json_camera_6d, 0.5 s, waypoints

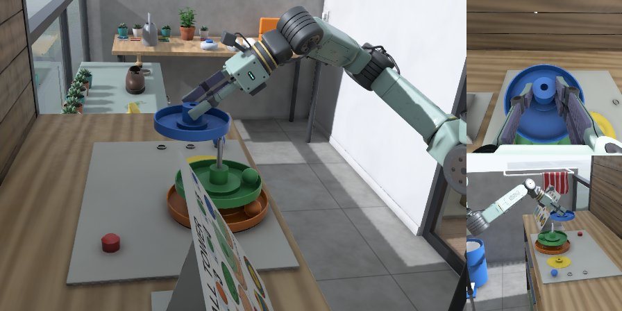R -72 -96 915, -81 58 11, -19 -42 89, 38. Base. Camera 543, 6 -91 -42
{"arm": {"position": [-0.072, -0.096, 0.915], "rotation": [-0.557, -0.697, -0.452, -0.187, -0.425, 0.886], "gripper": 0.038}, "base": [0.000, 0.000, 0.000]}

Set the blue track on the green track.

{"arm": {"position": [-0.014, -0.091, 0.936], "rotation": [-0.563, -0.698, -0.443, -0.175, -0.423, 0.889], "gripper": 0.030}, "base": [0.000, 0.000, 0.000]}
